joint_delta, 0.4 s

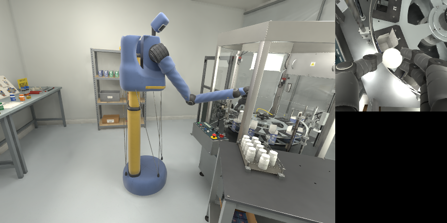R joints 38 -9 39 89 1 -110 -9, 903 -387 173, 31 38 -87, 90 -41 14, 33, tips 0 -28 177, 15 28 178, -15 28 178. Torso joints 927. Base. Camera -188 -1588 614, 25 91 -32, 97 -24 6

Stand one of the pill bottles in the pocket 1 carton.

R494496461480488498504485t500510497i500492498m500492498 B500500500
